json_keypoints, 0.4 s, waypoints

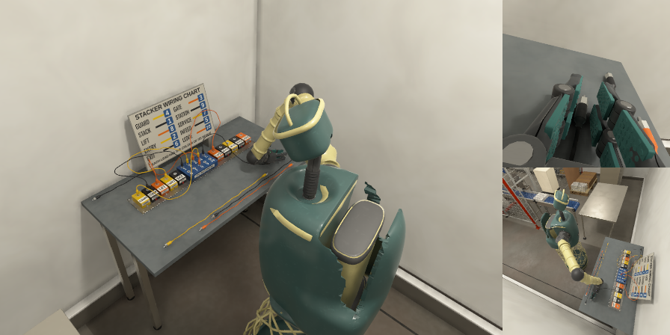R 545 -753 880, -29 -89 -35, -95 31 1, 22. Base. Camera -263 829 2212, 42 -65 -63, -83 -55 1
{"arm": {"points": [580.3, -646.1, 922.1, 564.9, -759.3, 879.7, 525.0, -746.2, 880.1]}, "base": [0.0, 0.0, 0.000]}

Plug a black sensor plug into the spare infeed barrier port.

{"arm": {"points": [580.1, -646.4, 921.6, 554.2, -755.7, 878.3, 535.2, -749.5, 878.5]}}
